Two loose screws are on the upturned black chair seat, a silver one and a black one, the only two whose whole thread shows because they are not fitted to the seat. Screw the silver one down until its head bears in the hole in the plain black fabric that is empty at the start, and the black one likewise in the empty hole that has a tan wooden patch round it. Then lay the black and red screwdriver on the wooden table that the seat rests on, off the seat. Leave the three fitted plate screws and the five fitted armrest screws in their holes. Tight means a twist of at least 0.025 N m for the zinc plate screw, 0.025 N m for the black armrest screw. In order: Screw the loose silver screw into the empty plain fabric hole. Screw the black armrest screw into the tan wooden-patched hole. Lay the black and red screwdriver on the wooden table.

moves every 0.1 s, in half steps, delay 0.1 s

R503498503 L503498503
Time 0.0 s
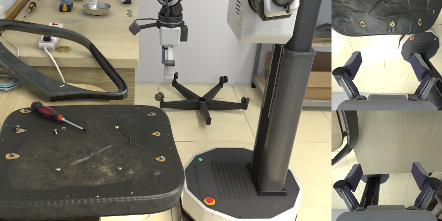C530 R434628696500600500495500600096e506541700 L508625515500600500495500600096e581545499

L494500503500502500500
L482502505503506500493
R501500501 L458506507506510503500
L430512510509514505488
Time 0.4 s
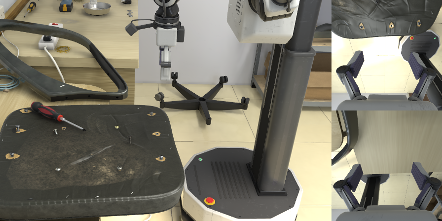C530 R434628696500600500495500600096e506541700 L505625516501600502498498600089e578542501

L407518514510520507500
L394522518507522510486
L387526522506522511500
L387528525506522514487
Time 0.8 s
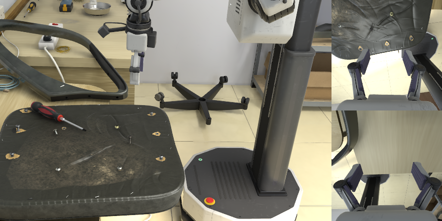C530 R433628696500600500495500600096e506541700 L484630519498600508512492599066e556533515

L387530528505522515500
L389530530503524517497
L389532532505524518500
L390534534505524521500
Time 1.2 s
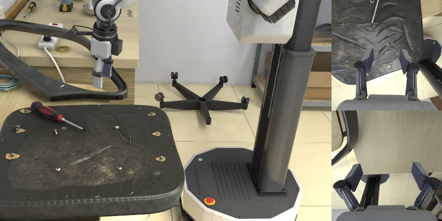C530 R434628696500600501495499600096e506540700 L460637525491599512530491595054e532538530

L389536535505524524500
L389536535503524525500
L395536535505524527500
L403534535503524528500
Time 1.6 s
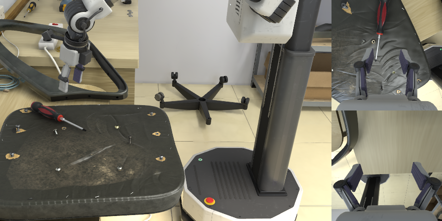C530 R433628696500600500495500600096e506540700 L435646533480596518548494588054e515553541

L421528530503520525500
L448518522503512520500
L473508513503506514500
L492500506
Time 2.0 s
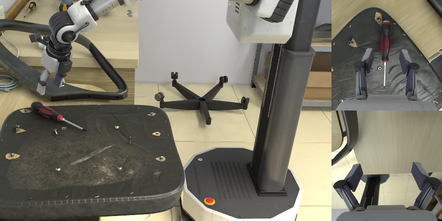C530 R433628696500600500495500600096e506540700 L420652538469592524559499581054e507568547

hold
hold
hold
hold
hold
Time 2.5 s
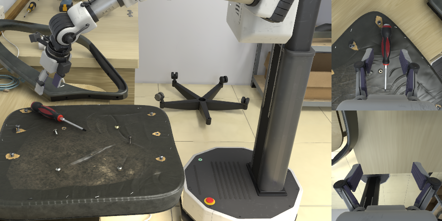C530 R434628696500600500495500600096e506540700 L420652539467591524559500581054e507569547

L506494503
hold
hold
L504498501
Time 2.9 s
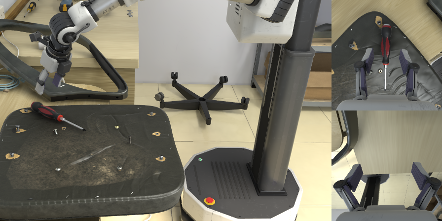C530 R434628696500600500495500600096e506540700 L420651539467591524559500581054e507568547

hold
R503500503 L504498501
R503510503e494522500 L504508501e496524502
R503526503e494538500 L503524503e494540503
R501538501e493550499 L503538503e494552503
R501540501e493552499 L501540501e494554503
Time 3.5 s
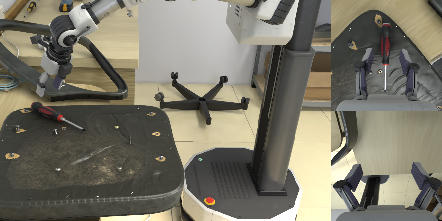C530 R434631696500600500495500600096e506543700 L420654539467591524559500581054e507571547

R503534500e496546499 L503532500e497548503
R504518501e496532499 L504516501e497534503
hold
hold
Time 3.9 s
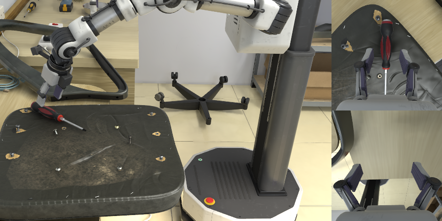C530 R433638696500600500495500600096e506550700 L420662539467591524559500581054e507578547

hold
R501500501
hold
L503506503
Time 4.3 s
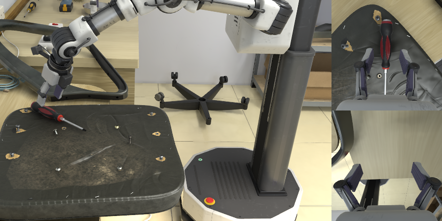C530 R434638696500600500495500600096e506550700 L420661539467591524559500581054e507578547

L502518504
L500532503
L500544503
L500542503
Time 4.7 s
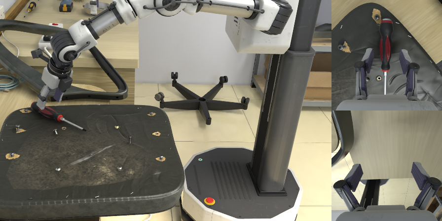C530 R434638696500600500495500600096e506550700 L420665539467591524559500581054e506581547

L501534501
L503522503
L504512501
hold
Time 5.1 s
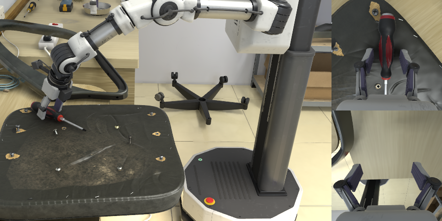C530 R433638696500600500495500600096e506550700 L419674539467591524559500581054e505588548

hold
L503498503500502500461
hold
hold
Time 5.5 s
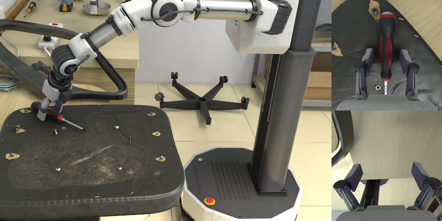C530 R434638696500600500495500600096e506550700 L419674539467591524560500580052e505589548

L504496501
hold
hold
L504486501
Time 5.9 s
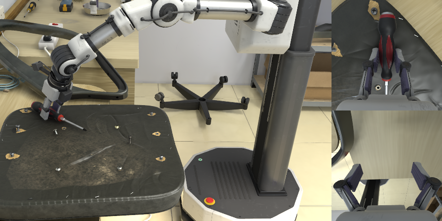C530 R434638696500600500495500600096e506550700 L419674539467591525560500580031e505589548

L504474501500498500500
L504462504500494500500
L509460508500490500500
L513470515500482500500
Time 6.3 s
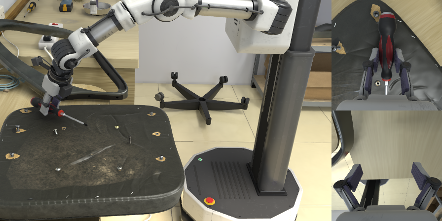C530 R433638696500600500495500600096e506550700 L420669539467591524557500582031e505584548

L518484522500474500500
L519492526499470499500
L519494526499468499500
L519496526500468500500
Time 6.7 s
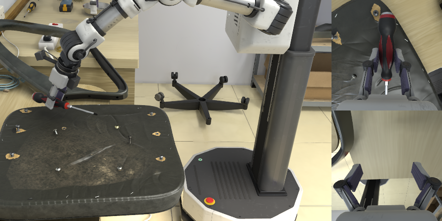C530 R434638696500600500495500600096e506550700 L423666544463591516540500592031e507574550

L520496525500466500500
L520496525500468500500
L519498524500468500500
L516510521500472500500
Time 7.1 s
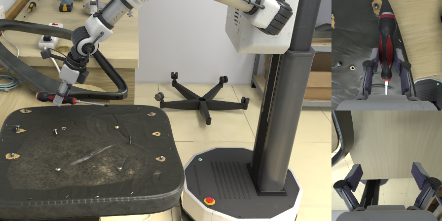C530 R434638696500600500495500600096e506550700 L427666549460591506516500599031e509566555

L513522518499480499500
L507528510500488500500
L504528504
L504520501
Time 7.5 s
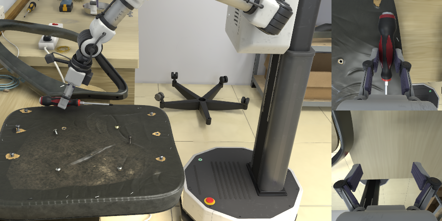C530 R433638696500600500495500600096e506550700 L428672552460591501503500600031e507566559

L503508500
L503502500
hold
hold
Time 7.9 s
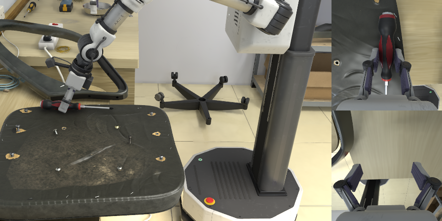C530 R434638696500600500495500600096e506550700 L428674552459591501503500600031e507568559

hold
L501496501500500500515
hold
hold
hold
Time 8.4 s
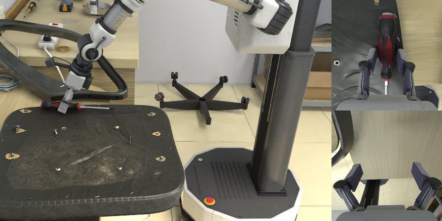C530 R434638696500600500495500600096e506550700 L428674552460591501503500600045e506568559

L503494500
L503486500
L503470497499502499500
L501450493497506497500
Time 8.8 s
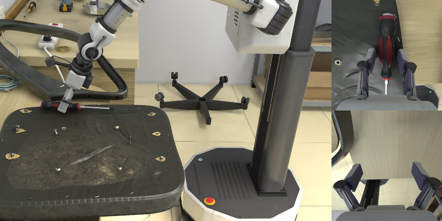C530 R433638696500600500495500600096e506550700 L428673551459591501503500600046e507567559

L497438480494518497489
L495434462490532493500
L494444442486544486482
L495464427481556482500
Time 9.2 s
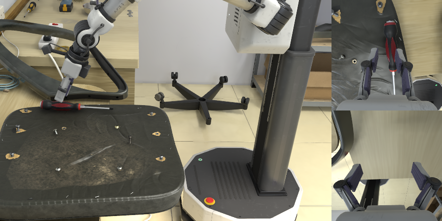C530 R434638696500600500495500600096e506550700 L427661547462593502516504599035e510562556

L497486417475564479500
L501504415474566478500
L507522423475562479500
L510540432476556482500
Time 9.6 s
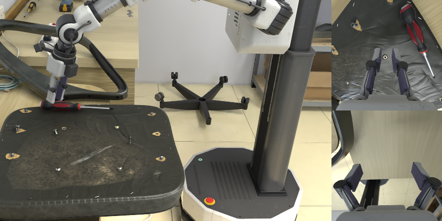C530 R433638696500600500495500600096e506550700 L426657530477597501559513580022e509571549

L510548449480542486500
L508544469487528490500
L508530486491514495500
L506512497
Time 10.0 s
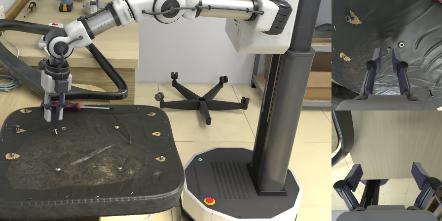C530 R434638696500600500495500600096e506550700 L427666518487599494583514554022e506587546

hold
L504498504500500500500
hold
L504498501
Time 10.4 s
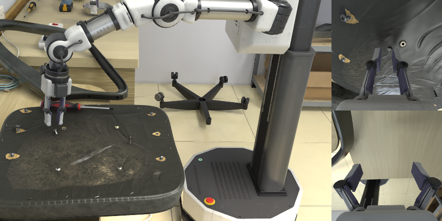C530 R434638696500600500495500600096e506550700 L427668517488599493584514553022e505589547

hold
L506498503500502500500
L506502503500506500500
L506506503500508500500
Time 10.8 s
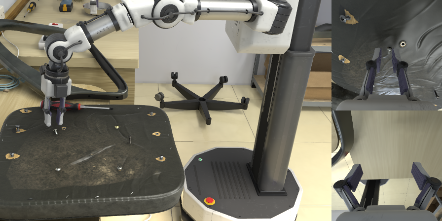C530 R434638696500600500495500600096e506550700 L427668517488599493585514552022e505589546

L506508503500508500500
L506508503500510500500
L506508503500510500500
L507508504500508500500
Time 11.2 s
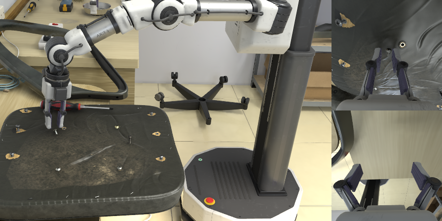C530 R434638696500600500495500600096e506550700 L428670517488599494588513545022e505590546

L507508504500506500500
L506508503
L504508501
L504506501
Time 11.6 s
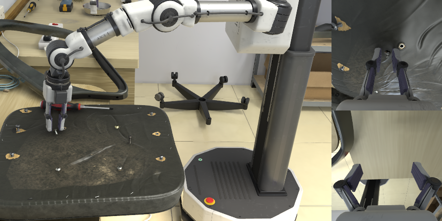C530 R434638696500600500495500600096e506550700 L428673517488599494590513542022e505592546

L506504503
L506504503
L506504503
L504502501
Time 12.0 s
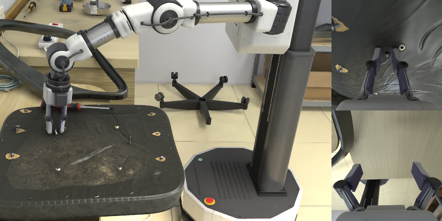C530 R434638696500600500495500600096e506550700 L428675517488599494590513542022e505593546

L504502501
L506498503
hold
hold
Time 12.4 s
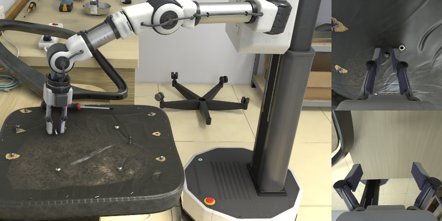C530 R434638696500600500495500600096e506550700 L428675517488599494590513542022e505594546

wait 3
L504496501501500499500
L504496501500500497486
hold
L504496504
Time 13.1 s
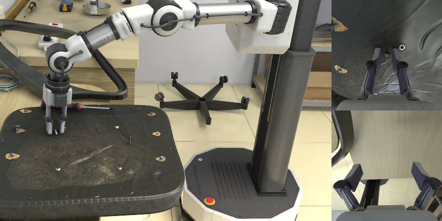C530 R434638696500600500495500600096e506550700 L428675517489599495590512542021e505595546

hold
hold
hold
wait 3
L507496504
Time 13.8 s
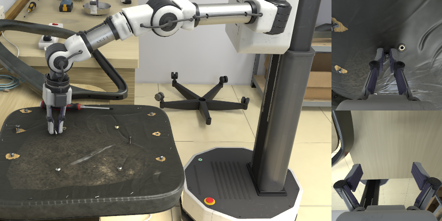C530 R434638696500600500495500600096e506550700 L428675517490599495590512542012e505595546

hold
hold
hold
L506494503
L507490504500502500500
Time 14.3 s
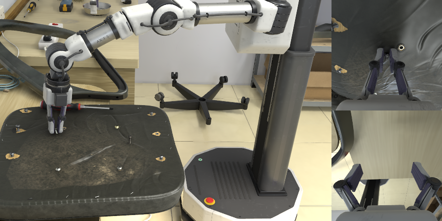C530 R434638696500600500495500600096e506550700 L428675517489599495590512542012e505594546

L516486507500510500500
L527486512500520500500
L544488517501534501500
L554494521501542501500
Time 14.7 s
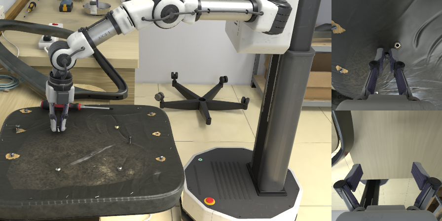C530 R433638696500600500495500600096e506550700 L431673519489599495593512535012e506587545

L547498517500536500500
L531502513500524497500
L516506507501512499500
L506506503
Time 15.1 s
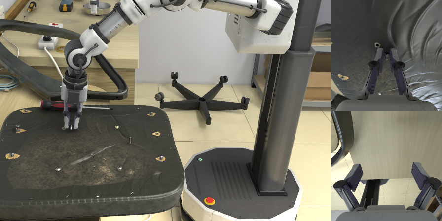C530 R434638696500600500495500600096e506550700 L440673522488599499599512511013e510575543

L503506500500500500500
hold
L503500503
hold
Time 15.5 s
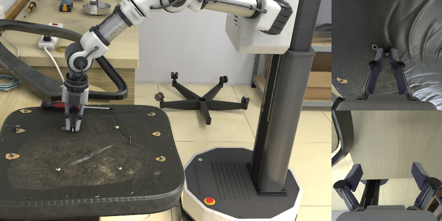C530 R434638696500600500495500600096e506550700 L440675522488599499599512509013e510576542

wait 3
L501498501
hold
hold
L501498501500500500510
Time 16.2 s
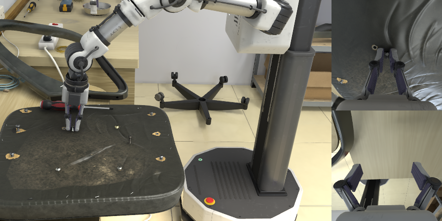C530 R434638696500600500495500600096e506550700 L440675522488599499599512509012e510576542

L501498501500500500509
L501498501
hold
L503494503
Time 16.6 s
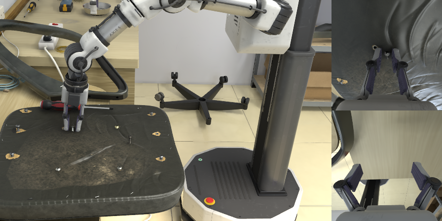C530 R433638696500600500495500600096e506551700 L440675522488599499599512509021e510576542

L503490503
L501484501493500499500
L501480501483498498500
L503482503473498494503
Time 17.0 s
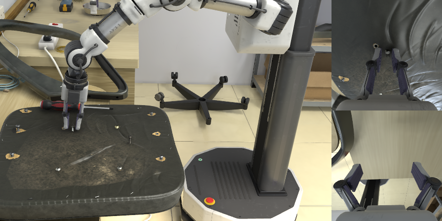C530 R434638696500600500495500600096e506550700 L440673522489599496599512509021e510575543

L503488506460498490500
L502490504453498488500
L502490504450498488500
L502490504449498490500
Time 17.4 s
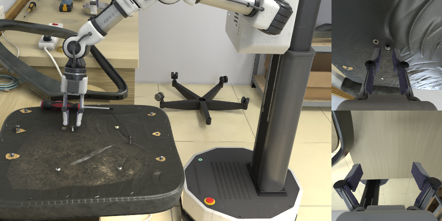C530 R434638696500600500495500600096e506550700 L440671522495594467599507507024e507573552

L502490504449498490500
L502490504450498488503
L502490504450498488500
L502490504456498491500
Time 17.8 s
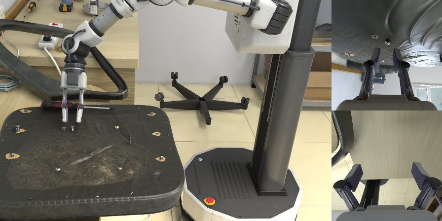C530 R434638696500600500495500600096e506550700 L440669523503577436600502507027e502578564

L502492504467498494500
L503494503479498496500
hold
hold
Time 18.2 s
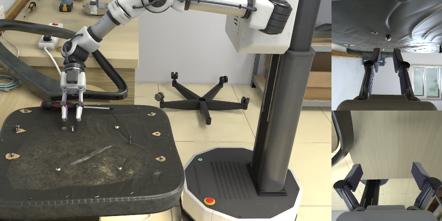C530 R433638696500600500495500600096e506550700 L439668523506562422600500508027e500586571

hold
hold
L503500500
L504500498
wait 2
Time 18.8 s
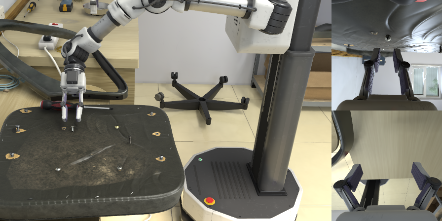C530 R434638696500600500495500600096e506550700 L439668523506562421600500508027e500586571

hold
L503500500
L503504500500496500500
L503508500500492500500
L504510501500492500500
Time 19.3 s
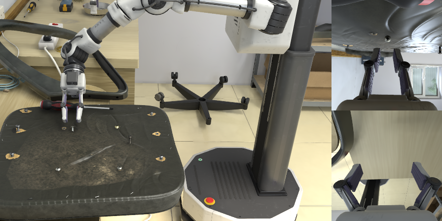C530 R434638696500600500495500600096e506550700 L440669523508562422599500510027e499587571

L504510501500492500500
L504510501500492500500
L503508500
L503508500499498501500
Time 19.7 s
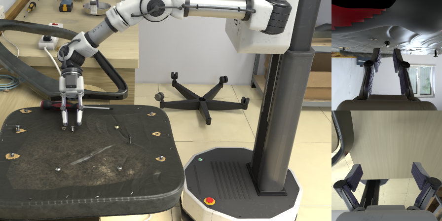C530 R434638696500600500495500600096e506550700 L440671523512562422599500516027e499593571

L503508500
L503508500
L504508501
L504506501
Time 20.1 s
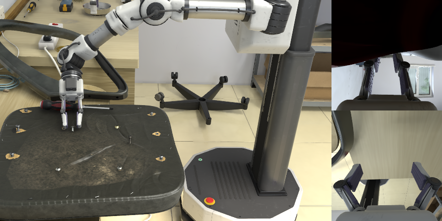C530 R434638696500600500495500600096e506550700 L440674523513561422599500516027e499596571

L504504501
L503502500
L504498501
hold
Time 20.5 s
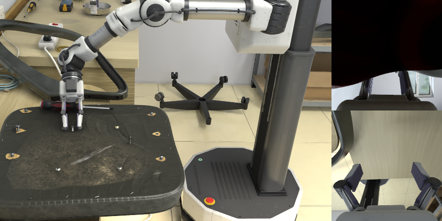C530 R434638696500600500495500600096e506550700 L440675523513561422599500516027e499597572

L503498500
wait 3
L501496501500500500500
L501496501501500499480
hold
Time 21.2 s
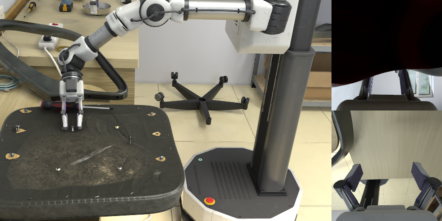C530 R434638696500600500495500600096e506550700 L440674523513561422599500516027e499597572

hold
hold
hold
hold
L503486500501498501504
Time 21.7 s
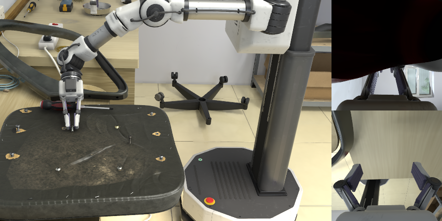C530 R434638696500600500495500600096e506550700 L439674523513562422599499516012e499597572

L501472499507496504500
L497456497520492508500
L493446496531490511500
L493450496540488513500
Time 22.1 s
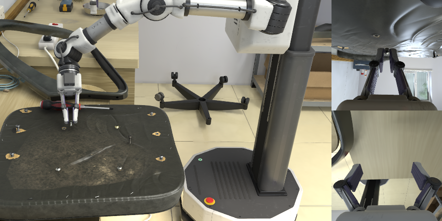C530 R433638696500600500495500600096e506550700 L438668523514570430598502521012e499591570

L494464497546488516500
L496482499547488517500
L496496499549488519500
L497502497547488520500
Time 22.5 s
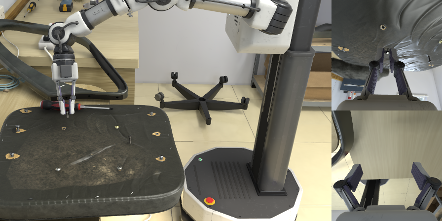C530 R434638696500600500495500600096e506550700 L436662522510590457595504530012e502581561

L497498494547488520500
L498492496547488523500
L498488496547488523500
L500492500547488523500
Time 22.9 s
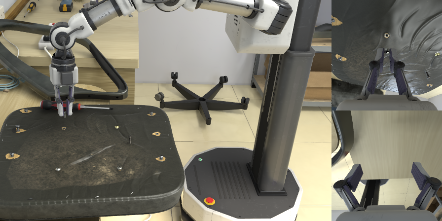C530 R433638696500600500495500600096e506550700 L435661521497600491591506540012e506578549

L500506503547488523500
L501528501544488523500
L504544501540488522500
L506544500530488518500
